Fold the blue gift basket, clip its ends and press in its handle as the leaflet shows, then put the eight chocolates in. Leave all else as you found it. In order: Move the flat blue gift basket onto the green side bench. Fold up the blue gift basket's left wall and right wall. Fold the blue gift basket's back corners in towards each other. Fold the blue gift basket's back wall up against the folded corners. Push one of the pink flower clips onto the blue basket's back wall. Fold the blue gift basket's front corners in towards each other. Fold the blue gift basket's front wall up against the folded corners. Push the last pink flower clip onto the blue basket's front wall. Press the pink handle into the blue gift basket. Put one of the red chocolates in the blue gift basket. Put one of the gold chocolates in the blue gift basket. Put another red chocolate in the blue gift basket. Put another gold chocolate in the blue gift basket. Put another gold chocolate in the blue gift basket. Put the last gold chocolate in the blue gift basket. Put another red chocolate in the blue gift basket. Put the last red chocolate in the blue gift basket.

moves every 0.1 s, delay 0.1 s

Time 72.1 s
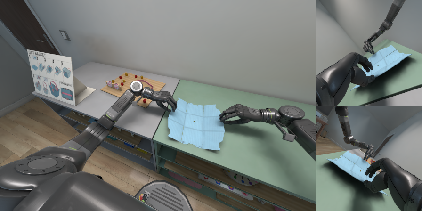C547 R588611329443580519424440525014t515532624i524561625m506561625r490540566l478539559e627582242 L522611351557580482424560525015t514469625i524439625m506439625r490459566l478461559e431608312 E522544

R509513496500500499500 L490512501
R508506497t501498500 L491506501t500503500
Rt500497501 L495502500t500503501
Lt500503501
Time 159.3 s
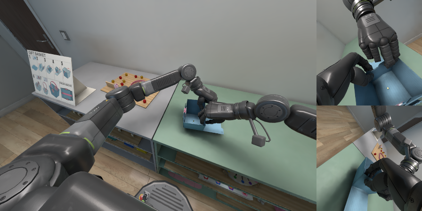C547 R558600323494595530407484534007t516534624i526557625m507556624r490543557l478542551e633550243 L565602339513598485409517537000t516464623i522451624m507452624r490459557l478459551e466574334 E522544

R499480499t499500500i498502500m499502500r500498505l501498506
R510483496499500503500t500497500i498505500m499505500r499500504 L499498500
R526490492498499507500t500495500i499507500m500507500r500501503l501500504e508507478 L499497500
R538501490497499509500r500500502l500500502e510515471 L499496499
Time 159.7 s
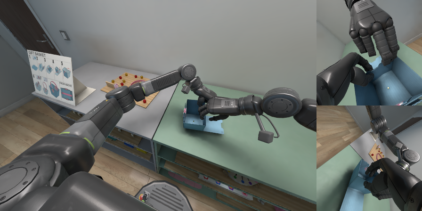C547 R559593323493595530408482534021t515529624i524564625m506565625r490540563l479539557e633548241 L565602339513598485409517537000t516464623i522451624m508452623r490457556l478458551e466574334 E522544

R541509491497499510500r500500502e508519473 L499496499
R539517493496499511500r500499501e505520479 L499497499
R536524496496499511500
R530530498496499510500
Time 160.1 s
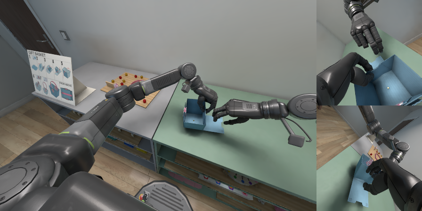C547 R574596319479594526411471534032t515524624i524571625m507571625r490541566l478539559e636555230 L564601340513598485409517537000t516464623i522451624m508452623r490457556l478458551e465573334 E522544

R524535499496498510500
R518539500496498510500
R510541501497499510500
R504532501498500507500
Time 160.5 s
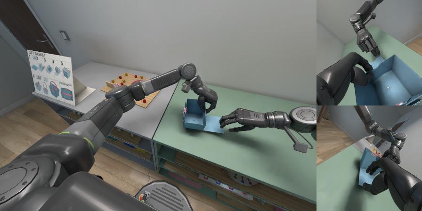C547 R585610318464591520415459534032t515523624i524571625m507571625r490540566l478539559e636565228 L564601339513598485409517537000t516464623i522451624m508452623r490457556l478458551e465574334 E522544

R500516500 Lm497511493
hold
R498498499500500500500
hold
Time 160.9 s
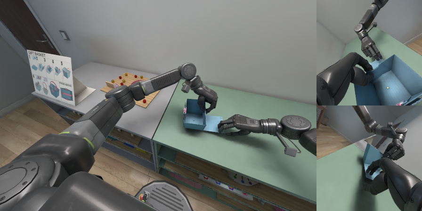C547 R586618318458589518418454535032t515523624i524571625m507571625r490540566l478539559e634570230 L564601339513598485409517537000t516464623i522450624m507452623r490457556l478458551e465573334 E522544

hold
R496501506500493500500e495500519 Lm499510494
R492503511500487499500
R487502512500489499500
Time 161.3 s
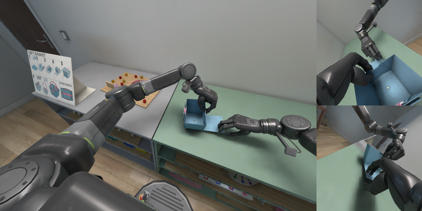C547 R586618319457589517417454533032t515523624i524571625m507571625r490540566l478539559e634570232 L564601340513598485409517537000t516464623i522450624m506452623r490457556l478458551e465574335 E522544

R485501507
R484499503
R484498502500500501500t500497500i500502500m500502500
R487492501501500503500 L499502499
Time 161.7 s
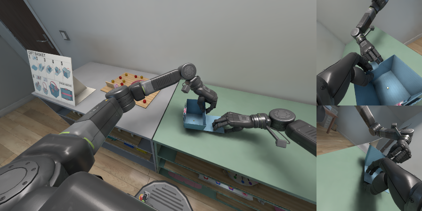C547 R581619322456589513414455524032t515523624i524571625m507571625r490540566l478539559e631572239 L565602339513598485409517537000t516464623i522450624m505452623r490457556l478458551e466574334 E522544

R489486501502500506500t500496500i500503500m500503500e498510498 L499506500
R492483499506500508500t500496500i500503500m500503500e499515491 L499510500
R494484496511500511500t500496500i500504500m500503500e499520486 L499509499t502478491m500509495
R493483495514499513500t500495500i500505500m500504500e497523485 L499508499
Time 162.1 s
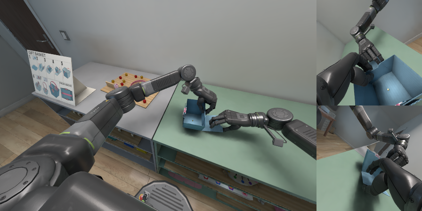C547 R576615323450585516418448523040t515518624i524574625m507574625r490540566l478539559e631575238 L565604339513598485409517537000t515463623i522450624m505452623r490457556l478458551e466575334 E522544

R491482495514498514500t500496501e493529487 L499507499
R488482495514498513500e490530490 Lm500511493
R487483494513498511500e490527491 L498502500
R485485495510498507500t500501500e491520494
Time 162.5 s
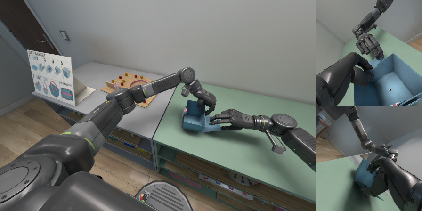C547 R572608322436571530428431509051t515512625i524578625m507578625r490540566l478539559e628585233 L565606339513598485409517537000t515463623i522450624m505451624r490457556l478458551e465576334 E522544

R485488496506499504500t500502500e493515497
R490492498t500503500e496509499
R496497499501500500500e498504500
Rt500503499e499501501
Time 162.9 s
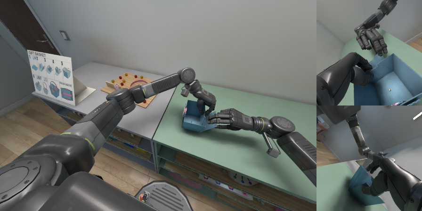C547 R568603321431562536433426501051t515512625i524579625m507578625r490540566l478539559e626592231 L565606339513598485409517537000t515463623i522450624m504452624r490457556l478458551e466576334 E522544

Rt500503499
hold
R496497500500501499500t500502500 Lt501479491
R491494500501505496500
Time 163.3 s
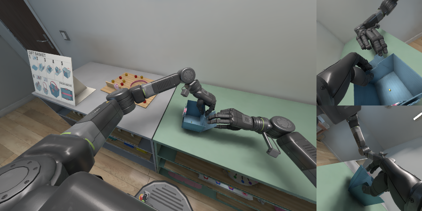C547 R568603321431563536433426500048t515515624i524579625m507578625r490540566l478539559e626592231 L565606339513598485409517537000t515463623i522450624m504452624r490457556l478458551e466576334 E522544

R487492501501507491500
R487494500500506486500
R488496501500505483500
R490498501499506481500
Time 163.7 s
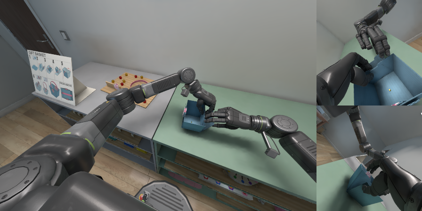C547 R564601322441569541425434505047t515516624i524579625m507578625r490540566l478539559e628589230 L565606340513598485409517537000t515463623i522450624m504452624r490457556l478458551e466576334 E522544

R491499501499506481500t500503500i500498500m500499500e510473505
R493500501499507481500t501507500i499496500m499497500r500501499l500500499
R494502501500507481500t501514498i499493499m499494499r500500497l501500497
R495503500499507481500t502522495i499490498m499490497r500500497
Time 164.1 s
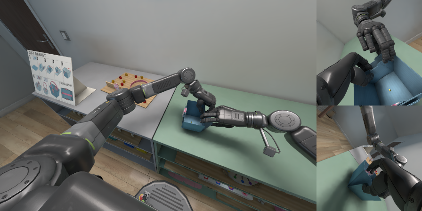C547 R562602323465583544411456513044t515518624i524577625m507577625r490540565l478539559e632579231 L565607340513598485409517537000t515463623i522450624m504452624r490457556l478458551e466576334 E522544

R497503500500506482500m500492498r500500497l501501497
R498502500500506485500t501517495i500494499m500494498r500500497l501501497
R499501500501505489500t500510498m500496500r500500497 L499500499t500489497i499505498m501506497
Rt500508499i500493500m500494500r500500497l500500498 L498499500t500501500i500501500m500501500
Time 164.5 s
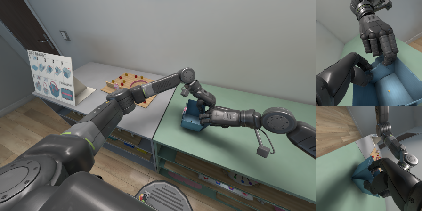C547 R562604323490589545405478522026t516529622i523571624m506570623r490540562l479540555e633571235 L565607340513598485409518537000t514463623i522451624m504451624r490457556l478458551e466576334 E522544

R500500499t499505499i500495500m500495500r500501497l500500498 L498499502i500499500m500499500
Rt499502500i500497500m500498500l500500498 L499499506t500502499i500499499m500499499
Rt499500500i500499500m500499500r500501498l500501498 L501497510t500502500i500499499m500498499
Rt500499500m500501500r499501499l500501499 L503495514t500502500i500499499m499498499
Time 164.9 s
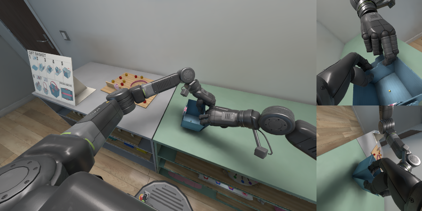C547 R562604323495589546405482524025t515528623i524569625m506569624r490541558l479540553e633570235 L565607341513598485409518537001t514465623i523448624m504450625r490457556l478458551e466576334 E522544

Rt501501500i500498500m500499501r499501500l500501501 L504490513
Rt501500500i500499500m500500501r500500502l500500502 L503485509t500499500i499500500m499498500
R498498500t501507499i499496500m500496500r500500503l500499503 L501479504t500498500
R497498500501500499500t501516495i499492498m500492497r500500502l500499501 L500475501
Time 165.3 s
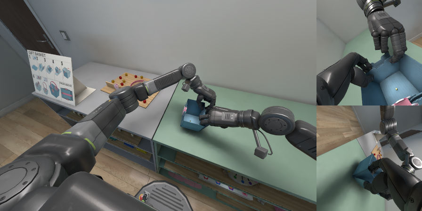C547 R562604323495589546404482524026t515527624i524569625m506569625r490542558l478541553e633570235 L566603345513598485409517537005t514467623i522446624m503448624r490457556l478458551e470573334 E522544

R496498501502500498500t502525491i499487496m500488495r500501499l500500499 L497476500t500506501i501490501m500489501r500502503l501502502e500486504
R496498501502501498500t502519493r500501498 L494483499i501489501m502488501r500503504l500501503e497489504
R496498501502501498500t501511496i499490497m500492497r500501497l501501498 L491489499t501507501i501490501m502489501r500501505l501502506
R495498501502500498500t500506498m500492498 L490491499i501495501m502495501r500501503l500500504
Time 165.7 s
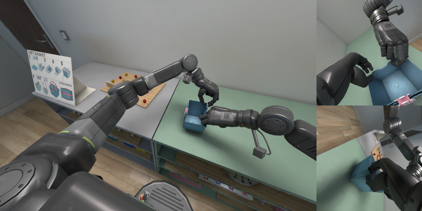C547 R562604323497588547404484524000t517545618i523559622m506559621r490542559l478540553e633570236 L566595346513598485409517537015t514469623i523439625m503439624r490459558l478459553e469568335 E522544

R495498500502500498500t500507498r500501498l500501499 L492492499m502498501l500500502
R496498501502501498500t500510497i499492498m499492498l500501499 Lm502499500r500500502l500500502
R496498501502501498500t500511496i499492498m499492497 Li500499500r500500502
R496498501503500498500t500512496i499491498m499491497 L499499499r500500502
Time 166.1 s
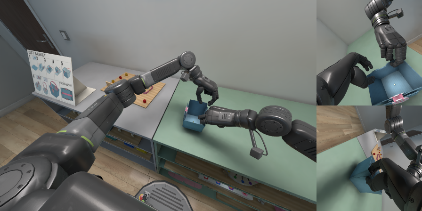C547 R561604324500587549404486524000t516544620i523558623m506557622r490543556l478542551e633570237 L563592346513598486409517537023t515472624i523434626m506434625r490460562l478460557e467568335 E522544

R496498500503500498500i499490497m500491496 Lr500500502l500500501
R496499500502501498500t501513495i499489497m500490496 Lr500500502
R496499500t501515494i498489496m500489495 Lr500500502
R498499500501500499500i498489496 Ll501501501
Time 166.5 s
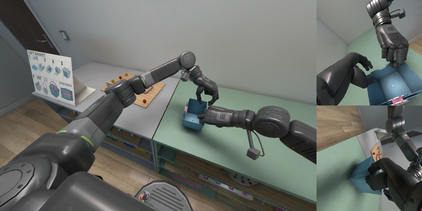C547 R560603324502585552404487524000t516544621i523557624m506556623r490543556l478542551e632570238 L563592346513598485409517537024t515473624i523434626m506434625r490460564l478460558e467568335 E522544

hold
Rt500516493i498488495m499489494
hold
Rt500515494 L496498501500499500500t500503500i500497500m500497500
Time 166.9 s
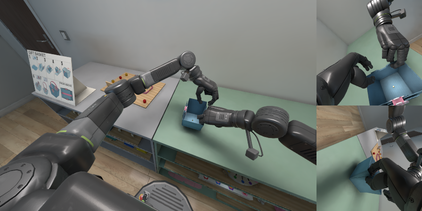C547 R559603325503585553404488525000t517543621i523556624m507555623r490543556l478542551e632570238 L563592346513598485409517537024t515473624i523434626m506434625r490460566l479461559e467568335 E522544

R499501499t500512495i498490496m498491495 L481491508500494500500
R499504499t499510497i499491497m498491496 L465485516500489501500
Rt499509497i499492497m498492496 L452485522500486501500
R498501500 L450490523499486501500
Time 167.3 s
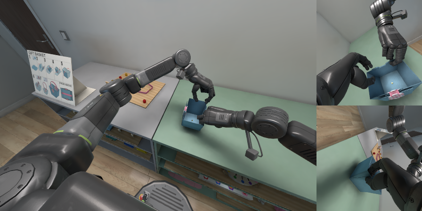C547 R559604325503585553404488525000t516543622i523556624m506555623r490543556l478542551e632570238 L556590349513598486406517530029t515475624i523431626m506431625r490460566l479461559e460567337 E522544

Ri499493497m500494496 L449494524499485501500e454496498
Rt500509497m500494497 L450496524499485502500e456495496
Rt500508497i499494497 L450497524499486502500e458496493
L451498523499486501500e461498491
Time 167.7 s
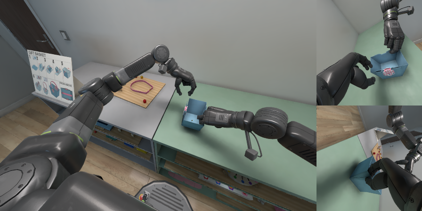C547 R559604325503585553404488525000t516542622i524555624m506555623r490543556l478542551e633571238 L537587360514598489402515509030t515476624i523431626m506431625r490460566l479461559e441566336 E522544

L450498524499486501500e462497489
L450499523499486501500
L449499524499485502500
L450500524499485502500
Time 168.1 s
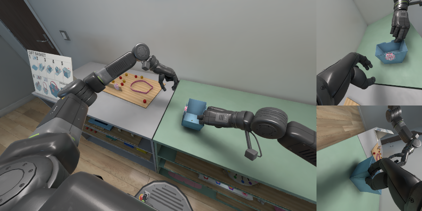C547 R559604325503585553404488525000t516542622i523555624m506555624r490543556l478542551e633571238 L517587370515598490402514490030t515476624i523431626m506431625r490460566l479461559e426565332 E522544

L451500524499486501500
L451500524499486501500
L450501524499485501500e476494487
L450502523499485501500e477492487
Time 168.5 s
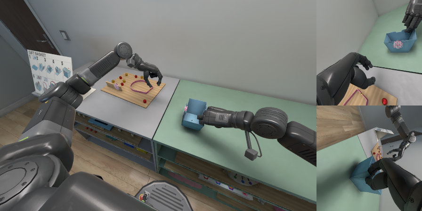C547 R559604325503585553404488525000t516542622i523555624m506555624r490543556l478542551e633571238 L497587380515598491406512469030t515476624i523431626m506431625r490460566l479461559e414564327 E522544

L451502523499485501500
L451502523499486501500
L451503523499486501500
L451504523499486501500
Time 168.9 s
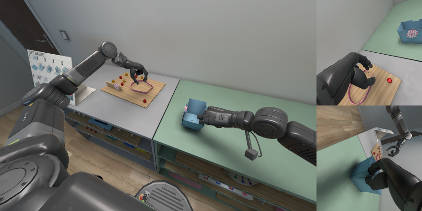C547 R560604325503585553404488525000t516542622i523555624m506555624r490543556l478542551e633571238 L478588391516598493414510450030t515476624i523431626m506431625r490460566l479461559e406562322 E522544

L451505523498485501500
L451506523499485501500
Ri498493498m500493496 L451507524499485501500
L452508524499485500500
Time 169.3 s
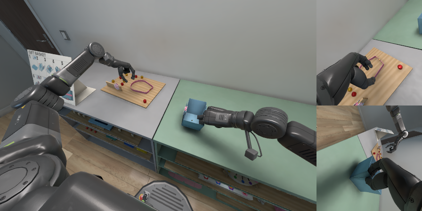C547 R560604325503585553404488525000t516542622i523555624m506555624r490543556l478542551e633571238 L458591401516598494426508433030t515476624i523431626m506431625r490460566l479461559e403561319 E522544

L453509523499485500500
Ri499493497 L454513522499486501500e503497503
L457520520499486501500
L463524517499486501500
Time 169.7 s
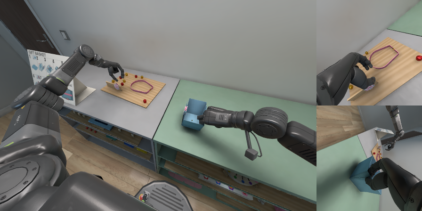C547 R560604325503585553404488525000t516542622i522555624m507554623r490543556l478542551e633571238 L441594410518598495439507421030t515476624i523431626m506431625r490460566l479461559e403561320 E522544

L478518510499491500500
L492506503500496500500
hold
L501498498
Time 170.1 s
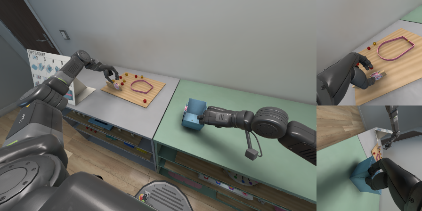C547 R560604325503585553404488525000t516541622i523555624m507554623r490543556l478542551e633570238 L428602416519598496452505412030t515476624i523431626m506431625r490460566l479461559e405562321 E522544

hold
hold
hold
L503498499
hold
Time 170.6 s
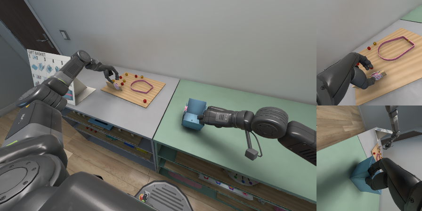C547 R560604325503585553404488525000t516542622i523555624m507554623r490543556l478542551e633571238 L428602416518598496452505412030t515476624i523431626m506431625r490460566l479461559e405562321 E522544

hold
L501498499
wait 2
L501507499500501500500
L501515500
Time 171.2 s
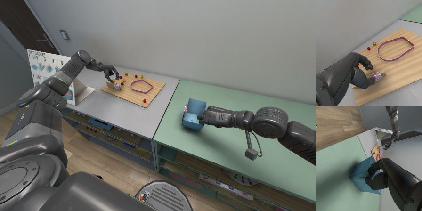C547 R560604325503585553404488525000t516542622i523555624m507554623r490543556l478542551e633571238 L429602416518598496452505412030t515476624i523431626m506431625r490460566l479461559e405562321 E522544

L501521500
L500520499t500498500i500502500m500502500
L500517498t500496500
L501512499t500499500
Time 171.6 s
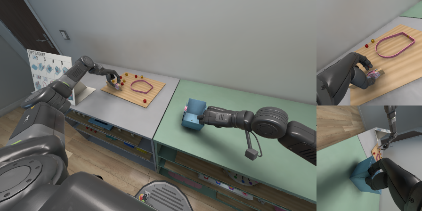C547 R559604325503585553404488525000t516542622i523555624m507554623r490543556l478542551e633571238 L429611416518598496451505413028t515475624i523432626m506432625r490460566l479461559e406565321 E522544

L501505499t500496499i500503499m500502499
Rt501508497m499492495 Lt500501500i501500500m500500501
Lm500500501
Lt500500501i500502501m500501501
Lt500497501i500505500m500506500
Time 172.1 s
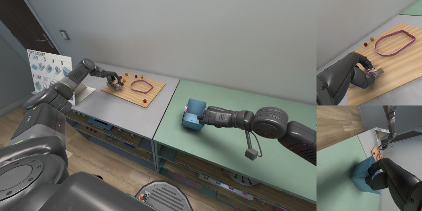C547 R559604325503585553404488525000t516541622i523555624m507554623r490543556l478542551e633571238 L429613416518598496451505413025t515473624i524433625m506433626r490460566l479461559e406567321 E522544

Li500506500
Lt500495500i500507500m500506500
Lt500494500i500506500m500506500
Li500507500m500506500
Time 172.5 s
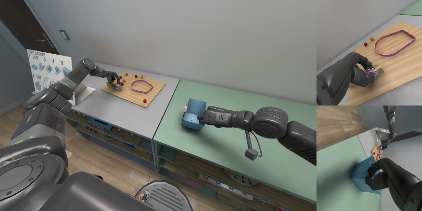C547 R559604325503585553404488525000t516541622i523555624m507554623r490543556l478542551e633571238 L429613416518598496452505413016t515470625i524439626m506439626r490460566l479461559e406567321 E522544

Lt500495500i500507500m500506500
Lt500496499i499503499m500502499
Lt501489496i498505497m499505497r500500498l500500498
Lt502482493i498507496m499507495r500500497
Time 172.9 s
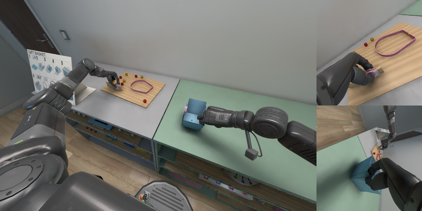C547 R559604325503585553404488525000t516541622i523555624m507554623r490543556l478542551e633571238 L429613416518598496452505413009t515468625i525444627m507443627r490460566l479461559e406567321 E522544

Lt502481493i498509496m499508495l501500497
Lm500508496r500500497
Lr500500497l501499497
hold
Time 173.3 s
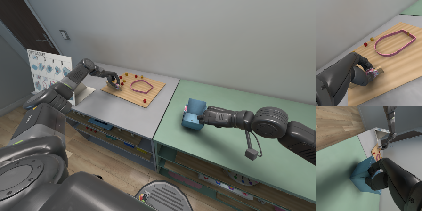C547 R559604325503585553404488525000t516541622i523555624m507554623r490543556l478542551e633571238 L429613416518598496452505413007t515466624i524444626m506443625r490460563l479461557e406567321 E522544

Lr500500497l500500498
Ll500500498
L501495499r500499497l500500498
L501488499
L501475499
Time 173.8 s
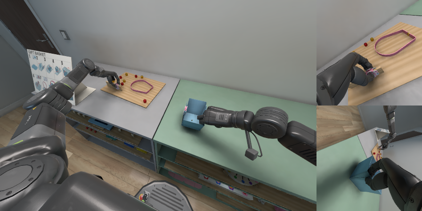C547 R559604325503585553404488525000t516541622i523555624m507554623r490543556l478542551e633571238 L429613416518598496452505413007t515466624i524444625m507443625r491460559l479460553e406567321 E522544

L500463499r499499499l500499499
L508457494500504501500
L523460486500509501500
L537467479500513500500r500499499l500499499e493490495
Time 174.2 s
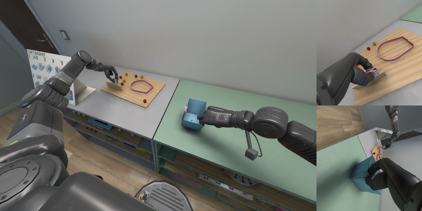C547 R560604325503585553404488525000t516541622i523555624m507554623r490543556l478542551e633571238 L430601416518598496450505413007t515466624i524444625m507443625r490459557l479459552e405562321 E522544

L545476475500514500500e493493495
L548483473500515500500
L551487471500515500500
L549489472500515500500
